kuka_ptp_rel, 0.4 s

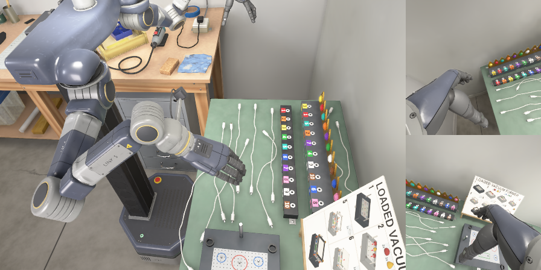R joints 86 76 -60 110 80 -84 32, 439 -351 412, 5 25 -97, 99 -17 0, 96, tips 15 -12 123, 21 106 124, 4 106 125, -13 107 122, -28 104 102. L joints 75 63 -44 110 68 -100 28, 439 349 414, 5 -25 -97, -99 -17 0, 96, tips 15 12 123, 21 -106 124, 4 -106 125, -13 -107 122, -28 -104 102. Torso joints 705. Base. Camera 533 -791 1032, -18 64 -74, 98 15 -11

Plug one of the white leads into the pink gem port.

R: PTP_REL {A1 -0.09, A2 -0.01, A3 -0.06, A4 -0.18, A5 -0.04, A6 0.06, A7 -0.09}
L: PTP_REL {A1 -0.14, A2 0.06, A3 -0.06, A4 -0.08, A5 -0.08, A6 0.04, A7 0.08}
SET_base({forward -0.1, left -0.3, turn_left 0.01})
